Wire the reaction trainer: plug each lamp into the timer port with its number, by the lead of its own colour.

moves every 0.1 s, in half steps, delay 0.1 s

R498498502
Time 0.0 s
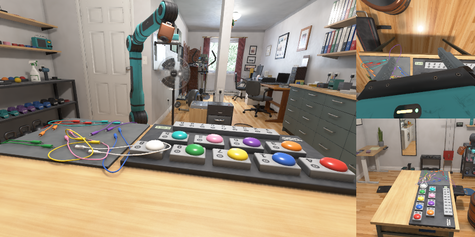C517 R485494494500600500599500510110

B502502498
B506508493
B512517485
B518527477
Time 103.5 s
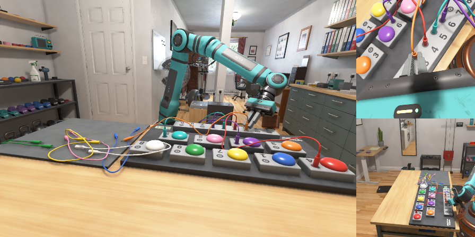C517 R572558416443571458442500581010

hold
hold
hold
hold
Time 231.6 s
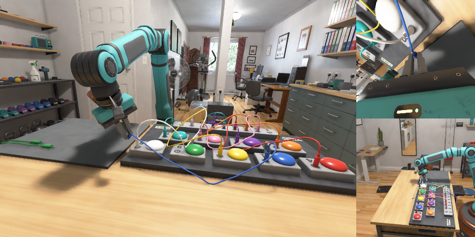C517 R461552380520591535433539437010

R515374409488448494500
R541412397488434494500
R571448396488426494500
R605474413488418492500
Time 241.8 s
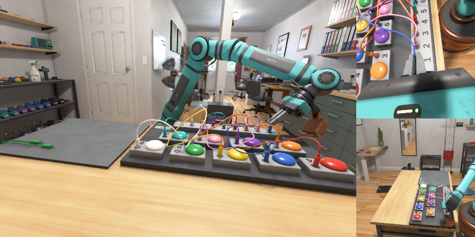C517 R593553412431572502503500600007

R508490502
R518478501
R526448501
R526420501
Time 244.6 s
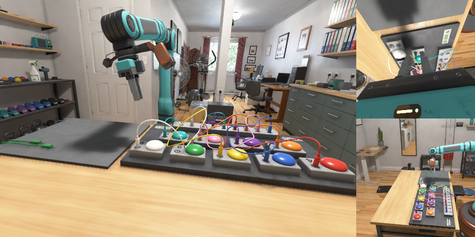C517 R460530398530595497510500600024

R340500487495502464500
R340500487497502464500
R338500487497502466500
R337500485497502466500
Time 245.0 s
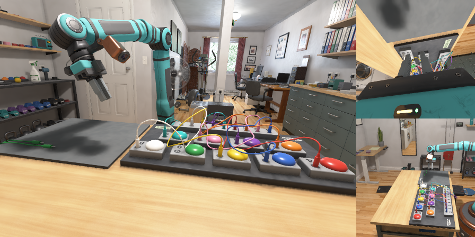C517 R433530396550586494512500599024

R337502485497502468500
R337504485497502470500
R339512485497502472500
R345526485497502474500
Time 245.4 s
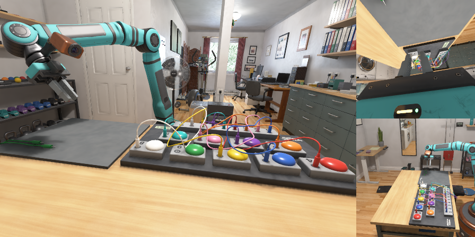C517 R404531393566575491513500599024

R362556486497502476500
R386586488497502480500
R422602490498500484500
R454600495500500488500
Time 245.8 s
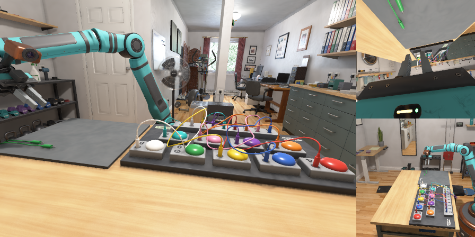C517 R381541391576565489514500599024

R478576499
R492552500
R498526500
hold
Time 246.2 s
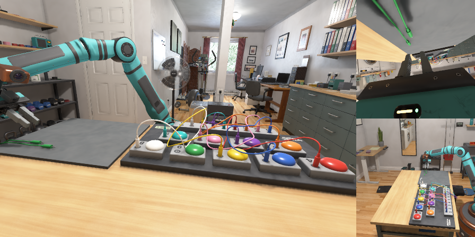C517 R376554390578561489514500599024

hold
hold
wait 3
R506496500
hold
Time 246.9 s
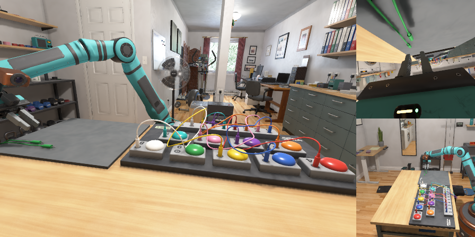C517 R376555390578561489514500599024

hold
hold
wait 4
R504510498
R506526496
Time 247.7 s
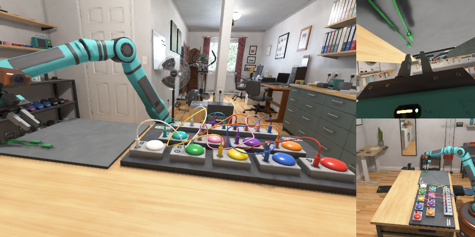C517 R377555390578562489514500599024

R506550494498498500500
R506564494498496500500
R504560496
R504546498
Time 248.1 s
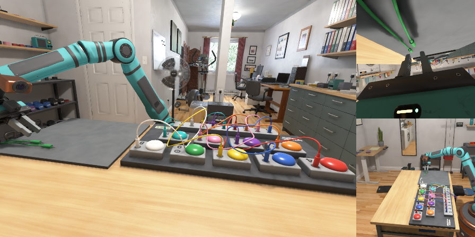C517 R377563389578561490513500599024

R504526502
R502510502
hold
hold
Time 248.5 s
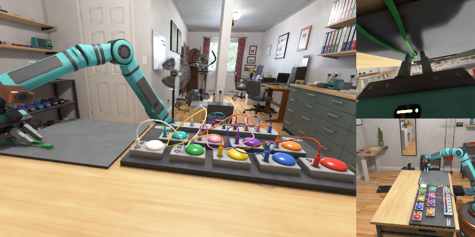C517 R377568389578561490512501599024

R502500502502500500476
hold
hold
hold
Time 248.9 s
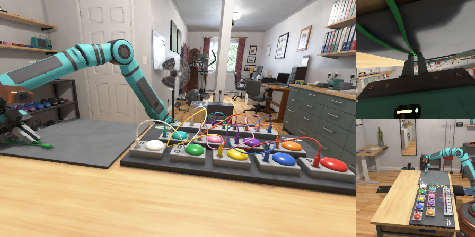C517 R377568388579561490512501599010

hold
hold
hold
R506488504
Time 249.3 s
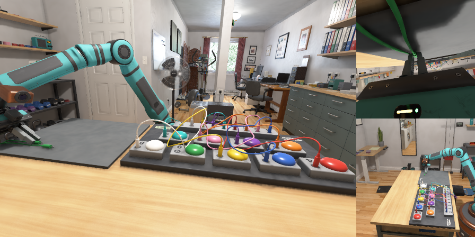C517 R377568388579561490513501599010

R512474506502498504500
R526448511502492508500
R545424517500486514500
R573410526501476522500
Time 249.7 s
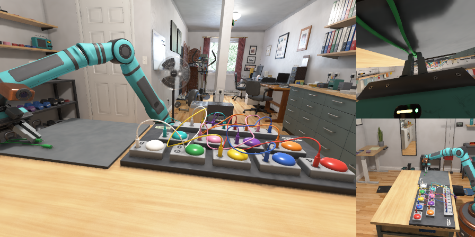C517 R380563389577563492510500599010

R599408533499466530500
R623424540499458536500
R633442544497452540500
R638460548493448544500
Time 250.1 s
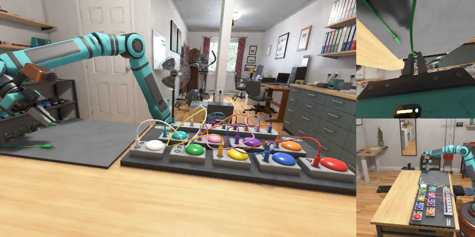C517 R396550395565576506491501600010

R635468546487444546500
R633472546483444547500
R631474544479442547500
R629474544475442545500
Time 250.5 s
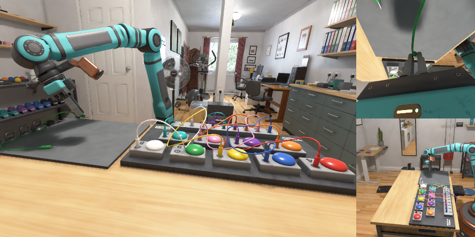C517 R419545402539591517459501591010

R629474544471440545500
R627472544465440541500
R627474542461438539500
R627474542459438533500
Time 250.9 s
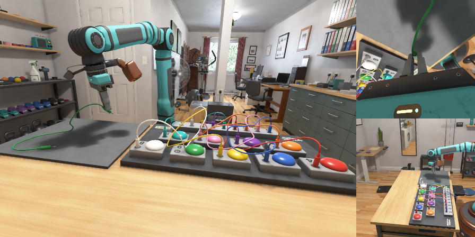C517 R441541409508599508430500571010

R629474544457438529500
R633472544455440525500
R635472546451440522500
R640472548450442516500
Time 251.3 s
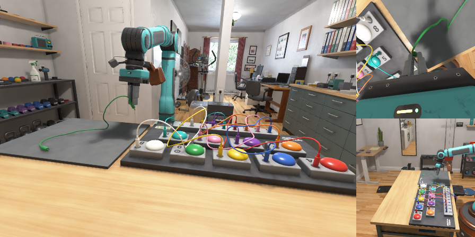C517 R463537416491598483409499542010

R644472548452444511500
R648474549454446505500
R652482549456450503500
R648510549462456499500
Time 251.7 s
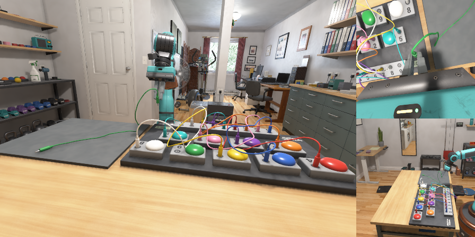C517 R487532424494589454401499511010

R638542548470464497500
R607576537482476497500
R573590524
R540580513
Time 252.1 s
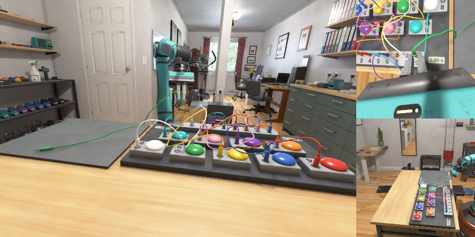C517 R508540431505579439400499491010

R520558505
R508532504
hold
hold
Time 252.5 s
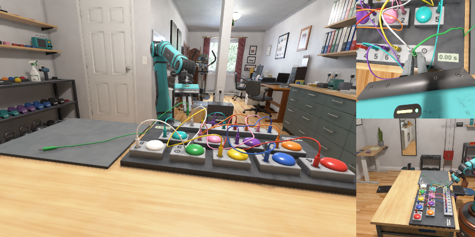C517 R512549432506579439400500490010

hold
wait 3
R498498502
hold
hold
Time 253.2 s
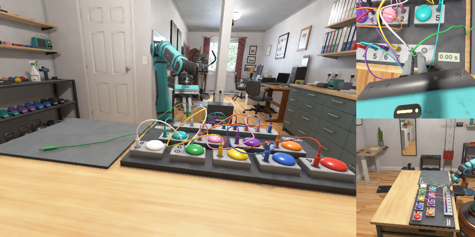C517 R512550432506579439400500490010

hold
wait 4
R492502494
R482504487
R471506477
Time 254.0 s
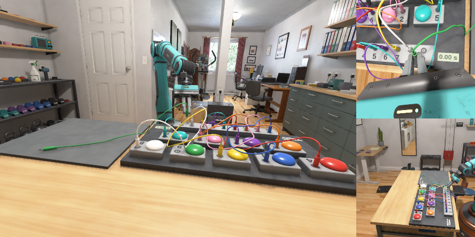C517 R510550432506579439400500490010

R467508475
R473512481498500500500
R484516488
R494516496
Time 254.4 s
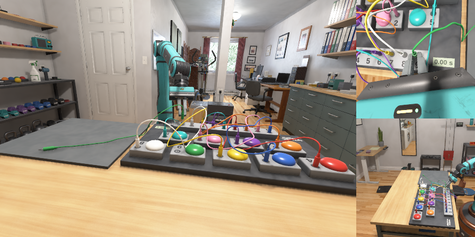C517 R506552428506579439400500490010

R498514500
R500514502
R500514502
hold
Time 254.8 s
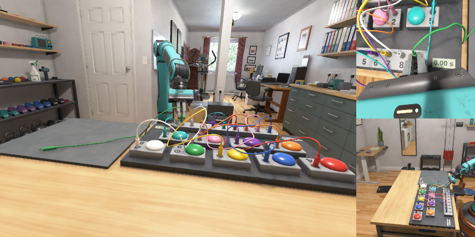C517 R505555428506579439400500490010

hold
hold
R500508502
R500514502
R500520500
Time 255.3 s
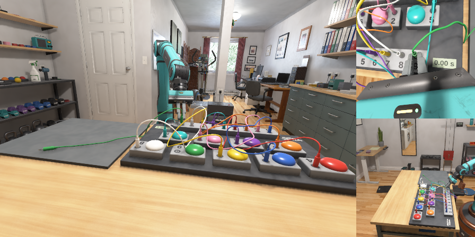C517 R505556428506579438400500490010

R500522500
R500524500
R500526498
hold
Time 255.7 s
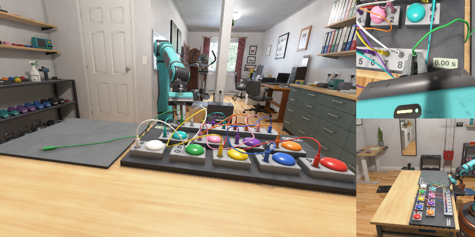C517 R506558428506578438400500490010

hold
hold
R500506500
R500498500
R500496500
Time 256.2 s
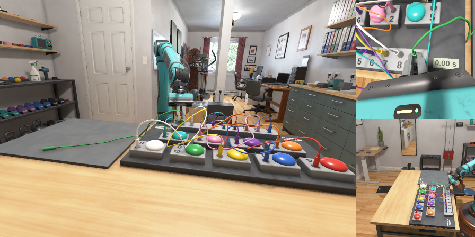C517 R506558428506578438400500490010

hold
hold
R500498500500500500514
R500498502
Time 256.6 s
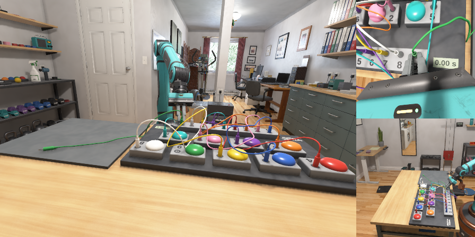C517 R506558428506579439400500490010

R500488508
R499474518
R499442526
R495412526500504500500
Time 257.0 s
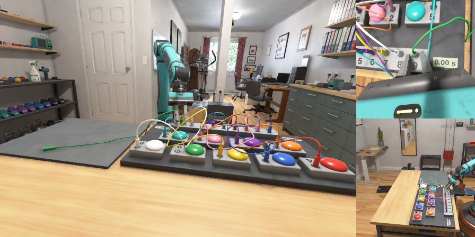C517 R505556429506579439400500490024

R484382512506520500500
R466374495514542500500
R437400472524566497500
R411436457530584495500
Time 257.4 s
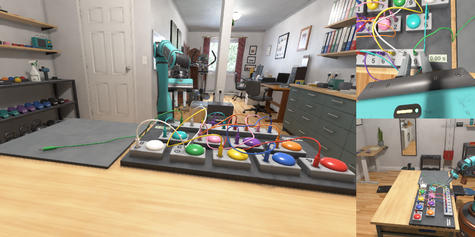C517 R502538431498582442400501504024

R396474447534596491500
R394494447534602487500
R400504451531604481500
R405508455527606477500
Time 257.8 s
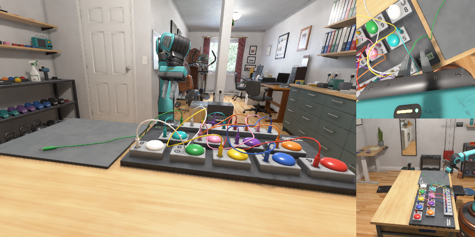C517 R485532422479592466417501555024

R409508457523606473500
R413508459519606469500
R417506461513606468500
R419506462509606466500
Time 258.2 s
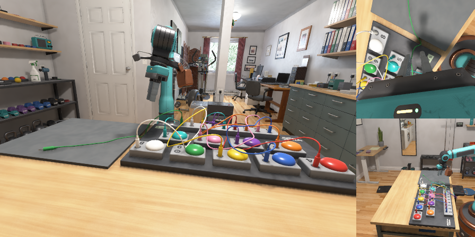C517 R470534415482598492465501594024

R421506462503606464500
R421506462497606462500
R421506462489606464500
R421506464485606466500
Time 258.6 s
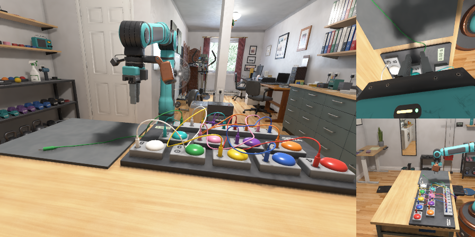C517 R457535408503600499527500596024

R421504462479606469500
R421504462473606473500
R421504460469608477500
R421504460465608483500
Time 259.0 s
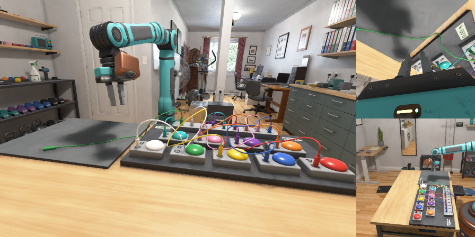C517 R443537401515597481578499562024

R419506458462608489500
R415506459462606495500
R419506460462600501500
R421504462464594505500
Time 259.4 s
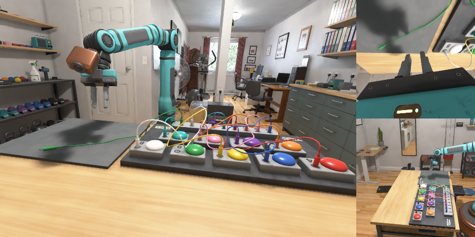C517 R429538394502590456600499503024

R427504464468586511500
R431502466472576513500
R435504468476570515500
R439508468480566515500
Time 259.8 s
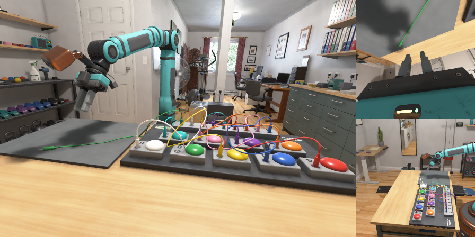C517 R416539388474581447589499455024

R437516468483564517500
R435524464485562518500
R435534464485558520500
R441550468487556520500
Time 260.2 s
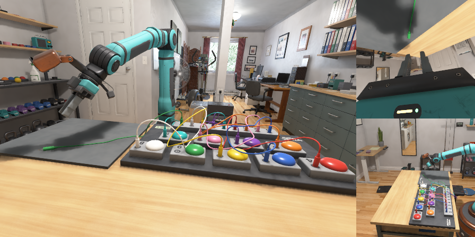C517 R405543383449573454566499425024

R451562473489548518500
R467560481494532514500
R482544491
R494524498
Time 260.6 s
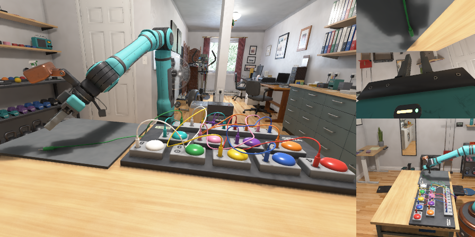C517 R396553378432565466544500410024

hold
R502500500500500500500
hold
hold
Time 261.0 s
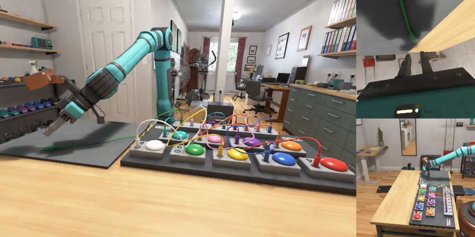C517 R396555378431564467543500410024

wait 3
R500498502
hold
hold
R498512502
R498528502498502500500
R496550502
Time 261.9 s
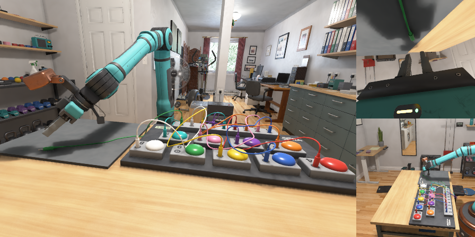C517 R396556378431564467543500410024

R496562502
R496560502500502500500
R498548502
R500526502
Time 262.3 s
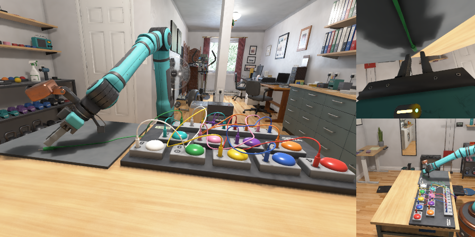C517 R395566378431564467542499409024

hold
hold
hold
R500498500500500500476
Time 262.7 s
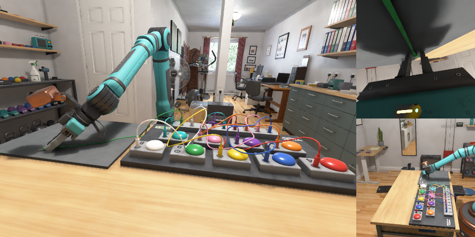C517 R395568378431564467542500409024

hold
hold
hold
hold
